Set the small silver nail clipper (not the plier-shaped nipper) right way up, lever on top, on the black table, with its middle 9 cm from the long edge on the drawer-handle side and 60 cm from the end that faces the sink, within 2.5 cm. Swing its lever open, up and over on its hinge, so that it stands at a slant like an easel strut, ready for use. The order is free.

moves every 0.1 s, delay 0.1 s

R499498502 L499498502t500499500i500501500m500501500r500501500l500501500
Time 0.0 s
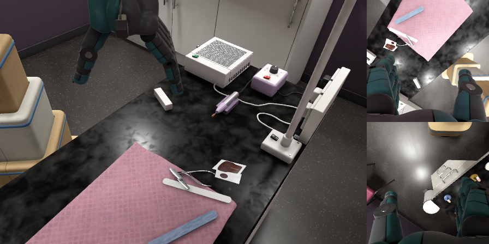C544 R301605284499600500599501513157t500404681i543593684m514593684r486593684l457593684e283547365 L477585373499600501401499487156t500597680i543407683m514407683r486407683l457407683e485531454

L500500501t500494500i500506500m500506500r500506500l500506500
L502503501500498500500t500488500i500512500m500512500r500512500l500512500
L505506500499496500500t500488500i500512500m500512500r500512500l500512500
L507510499499495499500t500489500i500511500m500511500r500511500l500511500
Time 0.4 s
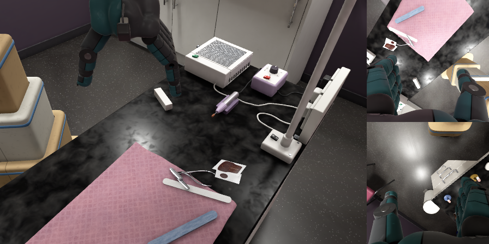C544 R301605284499600500599501513157t500404681i543593684m514593684r486593684l457593684e283547365 L478587372499600500401499484145t500588681i543417684m514417684r486417684l457417684e484532455

L508512499500495499500t500490499i500511500m500511500r500511500l500511500
L508512499500495499500t500490500i500511500m500511500r500511500l500511500
L508512498499495500500t500490500i500511500m500511500r500511500l500511500
L508512499499494499500t500490500i500511500m500511500r500511500l500511500
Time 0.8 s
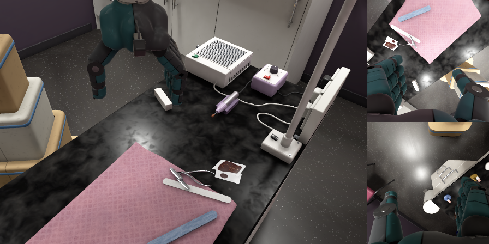C544 R301605284499600500599501513157t500404681i543593684m514593684r486593684l457593684e283547365 L482593371499600500403499477121t500577681i543429684m514429684r486429684l457429684e482537454

L508512499499494499500t500490500i500511500m500511500r500511500l500511500
L508512498499495499500t500490500i500511500m500511500r500511500l500511500
L508513498499495499500t500490500i500511500m500511500r500511500l500511500
L508513498499494499500t500490500i500511500m500511500r500511500l500511500
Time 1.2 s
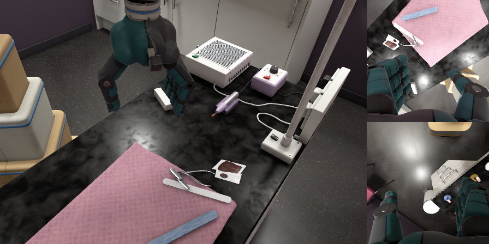C544 R301605284499600500599501513157t500404681i543593684m514593684r486593684l457593684e283547365 L486599370500600500405500469099t500567681i543442684m514442684r486442684l457442684e480541453

L508512499499494499500t500490500i500511500m500511500r500511500l500511500
L508512498499494500500t500490500i500512500m500512500r500512500l500512500
L508512498499495499500t500490500i500512500m500512500r500512500l500512500
L508512498499495499500t500489500i500512500m500512500r500512500l500512500
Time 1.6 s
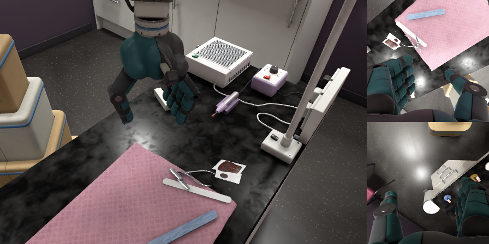C544 R301605284499600500599501513157t500404681i543593684m514593684r486593684l457593684e283547365 L490605369500600499408500461079t500558681i543454684m514454684r486454684l457454684e479543453

L508512498499494499500t500489500i500513500m500513500r500513500l500513500
L508512498500494499500t500489500i500513500m500513500r500513500l500513500
L508512498500495499500t500488499i500513499m500513499r500513499l500513499
L508512498499495499500t500488500i500506500m500506500r500506500l500506500
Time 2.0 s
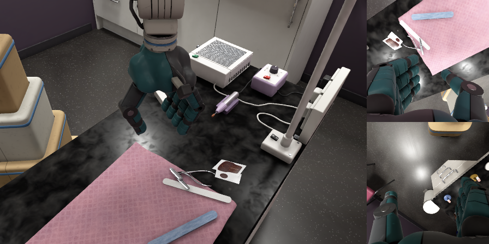C544 R301605284499600500599501513157t500404681i543593684m514593684r486593684l457593684e283547365 L494612367501600499412500453050t500546681i543470684m514470684r486470684l457470684e476548450

L508512499499494499500t500487500i500505500m500505500r500505500l500505500
L508512499499494499500t500487500i500502500m500502500r500502500l500502500
L508512498499495499500t500499500
L509512498499495499500t500492498i500504499m500504499r500504499l500504499
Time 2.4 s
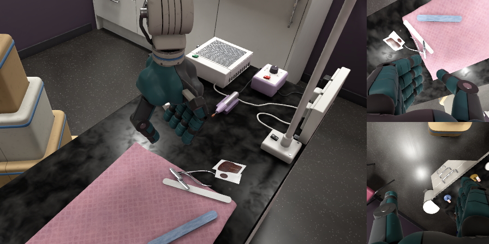C544 R301605284499600500599501513157t500404681i543593684m514593684r486593684l457593684e283547365 L498619366501600498416500446034t500534681i543474684m514474684r486474684l457474684e474550448

L508512498499494499500t500496500i500501500m500501500r500501500l500501500
L508512498499494499500t500495499i500502500m500502500r500502500l500502500
L507512499499495499500t500488497i500504499m500504499r500504499l500504499
L506512499499496499500t500499500i500499500m500499500r500499500l500499500
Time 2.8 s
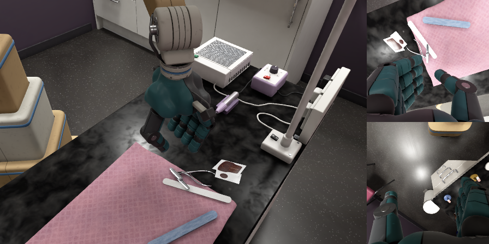C544 R301605284499600500599501513157t500404681i543593684m514593684r486593684l457593684e283547365 L502624365502600498420500440029t500531680i543476683m514476683r486476683l457476683e473552446

L505510499500497499500t500499500
L503510499
L500510499t500501501
L500510500
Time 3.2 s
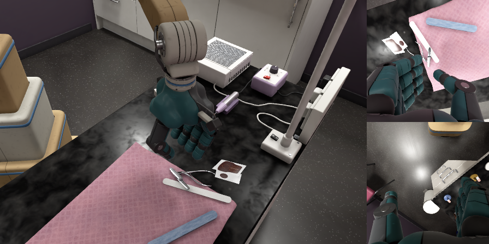C544 R301605284499600500599501513157t500404681i543593684m514593684r486593684l457593684e283547365 L504630364502600498422500437026t500528680i543476683m514476683r486476683l457476683e471554443

L500509500499500500500
L500510500
L500509499
L500509499
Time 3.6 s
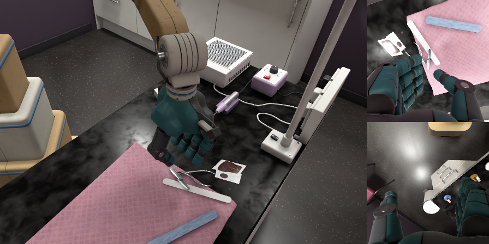C544 R301605284499600500599501513157t500404681i543593684m514593684r486593684l457593684e283547365 L504636363502600497422500438027t500529680i543475683m514475683r486475683l457475683e468556440

L500509500
L500510500
L500508500
L500505500
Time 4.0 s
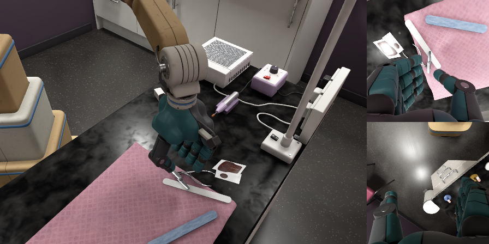C544 R301605284499600500599501513157t500404681i543593684m514593684r486593684l457593684e283547365 L505641363502600497422500437027t500529680i543475683m514475683r486475683l457475683e466558438

L500502501
L499499501
hold
hold
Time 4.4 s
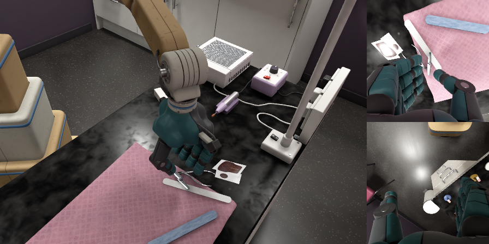C544 R301605284499600500599501513157t500404681i543593684m514593684r486593684l457593684e283547365 L505642362502600497422500437027t500529680i543475683m514475683r486475683l457475683e466558437

hold
hold
hold
L498496502
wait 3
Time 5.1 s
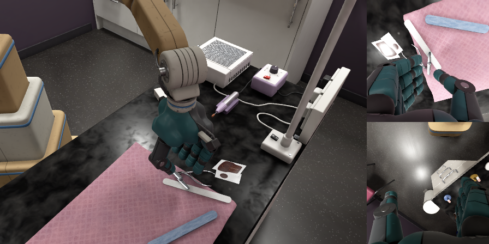C544 R301605284499600500599501513157t500404681i543593684m514593684r486593684l457593684e283547365 L505641363502600497422500437027t500529680i543475683m514475683r486475683l457475683e466558438

L499498501t500496500i500503500m500503500r500503500l500503500
L498500501t500495500i500505500m500505500r500505500l500505500
L498501501t500495500
L498502501500501499500t500495500i500505500m500505500r500505500l500505500
L498502501t500495500i500505500m500505500r500505500l500505500
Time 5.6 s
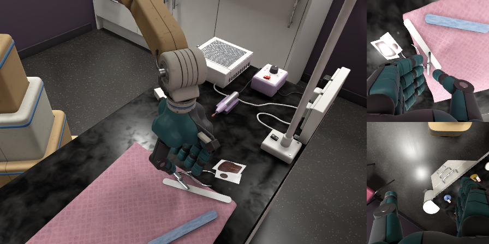C544 R301605284499600500599501513157t500404681i543593684m514593684r486593684l457593684e283547365 L505642363502600497422500438019t500525680i543480683m514480683r486480683l457480683e466558437

L498503501500501500500t500495500
L499502501500502500500t500495500i500505500m500505500r500505500l500505500
L498502501t500495500i500505500m500505500r500505500l500505500
L498502501t500495500
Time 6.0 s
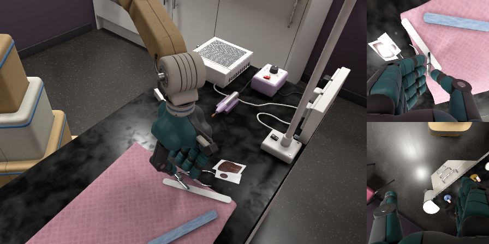C544 R301605284499600500599501513157t500404681i543593684m514593684r486593684l457593684e283547365 L504644362502600498421500439011t500521680i543484683m514484683r486484683l457484683e465559437

L498502501500501500500t500495500i500505500m500505500r500505500l500505500
L498501501t500495500i500505500m500505500r500505500l500505500
L498500501t500495500
Lt500495500i500503500m500503500r500503500l500503500
